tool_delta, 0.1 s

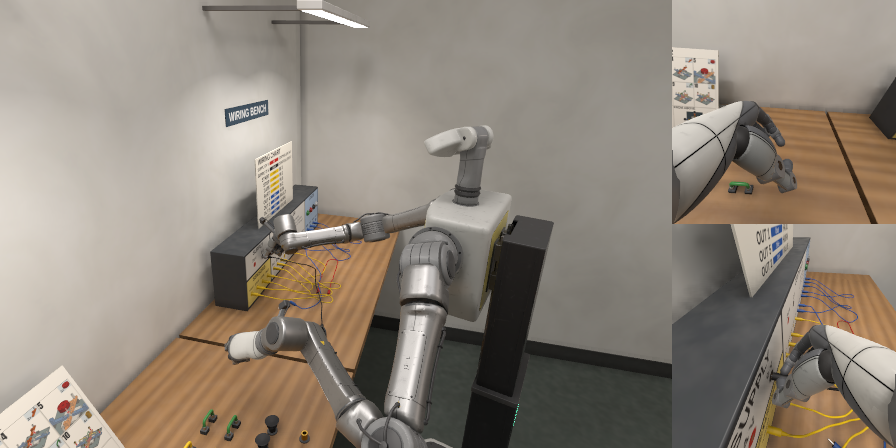R -265 766 1541, -55 84 3, 31 17 93, 0, tips 18 40 122, 19 61 123, 7 48 68, -11 47 61. L -221 748 928, -5 80 60, 100 0 8, 12, tips 17 -31 122, 18 -71 123, 7 -46 80, -11 -43 71. Base. Camera 932, 1 37 93, 100 -2 0

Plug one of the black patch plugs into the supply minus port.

R505500503500500500500t503526486i506476484m500500500r500499500 L500499501500500500499t500500500i500501500m500500500r500500499 B500500500
